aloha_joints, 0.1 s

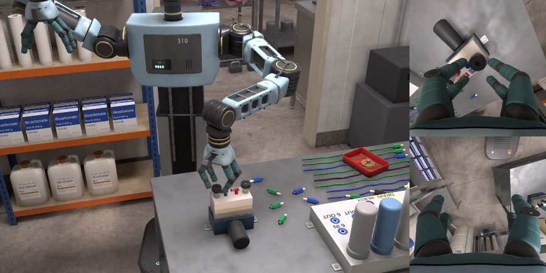R joints 167 58 -130 96 -51 116 123, 363 -331 490, 0 0 -100, 0 100 0, 112, tips 19 -66 131, 19 66 131, -19 66 131, -19 -66 131. L joints 80 32 -83 77 -99 90 -71, 553 161 146, 0 0 -100, -44 -90 0, 35, tips 19 25 131, 19 -26 131, -19 -25 131, -19 25 131. Torso joints 770. Base. Camera 1599 171 908, -86 -4 -50, -3 100 -2
[1.399, 0.555, -1.441, 1.351, -1.726, 1.575, -1.245, 0.31, 0.019, 0.025, 0.131, 0.019, -0.026, 0.131, -0.019, -0.025, 0.131, -0.019, 0.025, 0.131, 2.919, 1.012, -2.273, 1.677, -0.893, 2.016, 2.148, 1.00, 0.019, -0.066, 0.131, 0.019, 0.066, 0.131, -0.019, 0.066, 0.131, -0.019, -0.066, 0.131, 0.770, 0.000, 0.000, 0.000]

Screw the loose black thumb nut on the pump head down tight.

[1.384, 0.526, -1.417, 1.345, -1.744, 1.594, -0.580, 0.31, 0.019, 0.025, 0.131, 0.019, -0.025, 0.131, -0.019, -0.024, 0.130, -0.019, 0.025, 0.131, 2.919, 1.012, -2.273, 1.677, -0.893, 2.016, 2.148, 1.00, 0.019, -0.066, 0.131, 0.019, 0.066, 0.131, -0.019, 0.066, 0.131, -0.019, -0.066, 0.131, 0.770, 0.000, 0.000, 0.000]
